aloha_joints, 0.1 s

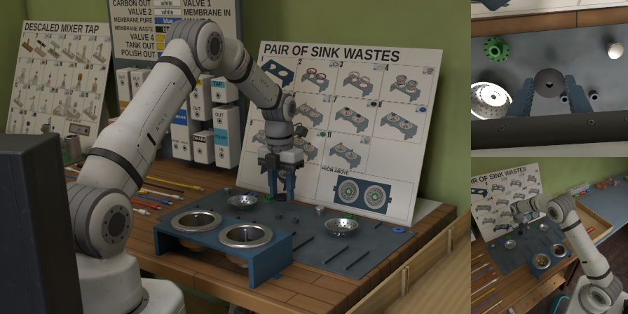R joints 18 47 80 0 53 6, 668 -194 48, 1 0 -100, -40 -92 0, 41. Torso joints 512. Camera -828 -525 618, 92 27 -29, 27 -96 -5
[0.308, 0.817, 1.399, -0.003, 0.916, 0.104, 0.37, 0.512]

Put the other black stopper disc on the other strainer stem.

[0.303, 0.722, 1.446, -0.003, 0.967, 0.108, 0.32, 0.512]
